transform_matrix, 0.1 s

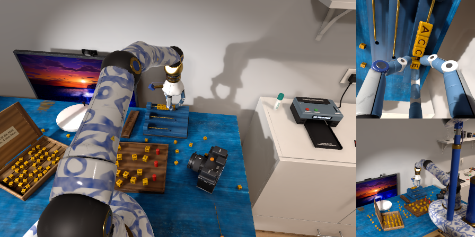R 691 -108 97, 7 0 -100, 95 -29 6, 18, tips 0 -16 146, 15 9 147, -15 8 147. Base. Camera -78 -167 731, 73 3 -68, 7 -100 3
matrix: 0.293 0.954 0.065 0.691 0.956 -0.293 -0.002 -0.108 0.017 0.063 -0.998 0.097; gripper: 0.018; thumb: 0.000 -0.016 0.146; index: 0.015 0.009 0.147; middle: -0.015 0.008 0.147
base: 0.000 0.000 0.000

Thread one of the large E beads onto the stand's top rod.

matrix: 0.293 0.954 0.065 0.691 0.956 -0.293 -0.002 -0.108 0.017 0.062 -0.998 0.097; gripper: 0.003; thumb: 0.000 -0.014 0.145; index: 0.012 0.007 0.146; middle: -0.012 0.007 0.146
